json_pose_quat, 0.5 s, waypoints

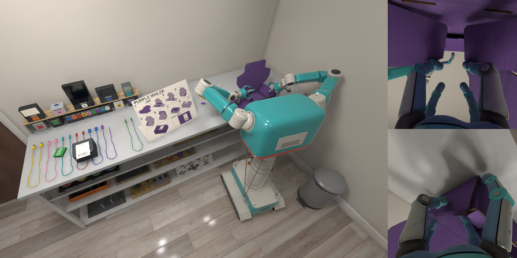R 450 -252 60, 54 8 -83, -16 99 0, 29, tips 0 -18 120, 73 0 121, 0 25 122, -54 0 118. L 450 -47 100, 20 -97 -12, 63 22 -74, 51, tips 0 34 124, 31 0 123, 0 -31 123, -31 0 123. Base. Camera -615 736 973, 66 -19 -73, -28 -96 0
{"right": {"position": [0.450, -0.252, 0.060], "rotation": [0.287, -0.076, 0.955, 0.021], "gripper": 0.029, "thumb": [0.000, -0.018, 0.120], "index": [0.073, 0.000, 0.121], "middle": [0.000, 0.025, 0.122], "ring": [-0.054, 0.000, 0.118]}, "left": {"position": [0.450, -0.047, 0.100], "rotation": [0.297, 0.193, 0.724, -0.592], "gripper": 0.051, "thumb": [0.000, 0.034, 0.124], "index": [0.031, 0.000, 0.123], "middle": [0.000, -0.031, 0.123], "ring": [-0.031, 0.000, 0.123]}, "base": [0.000, 0.000, 0.000]}

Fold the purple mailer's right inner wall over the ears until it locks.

{"right": {"rotation": [0.287, -0.076, 0.955, 0.020], "gripper": 0.027, "thumb": [0.000, -0.017, 0.119], "middle": [0.000, 0.023, 0.122]}, "left": {"position": [0.450, -0.035, 0.127], "rotation": [0.290, 0.225, 0.717, -0.593], "gripper": 0.049, "thumb": [0.000, 0.031, 0.123]}}
